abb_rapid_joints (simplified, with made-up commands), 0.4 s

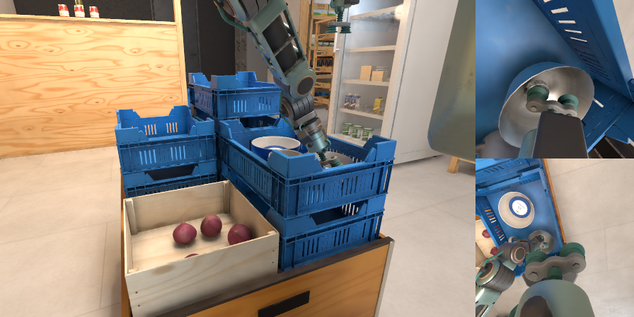R joints 143 0 8 78 13 -65 -5, 624 -215 895, 0 0 -100, 0 -100 0, 40. L joints 95 -12 43 65 19 -41 -50, 505 -123 557, -30 -38 -88, -78 -43 45, 40. Torso joints 432. Camera 4 342 816, 87 -36 -33, -39 -92 -1
T_ROB_R: MoveAbsJ [142.8,0.4,8.5,77.8,12.7,-64.7,-4.9], v10, fine, tool0;
T_ROB_R: g_MoveTo 40.0;
T_ROB_L: MoveAbsJ [95.1,-11.5,42.9,65.5,19.2,-40.7,-49.7], v10, fine, tool0;
T_ROB_L: g_MoveTo 40.0;
Set_torso [431.6];

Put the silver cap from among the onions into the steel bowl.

T_ROB_L: MoveAbsJ [98.0,-10.7,44.1,67.9,19.5,-41.3,-48.7], v60, fine, tool0;
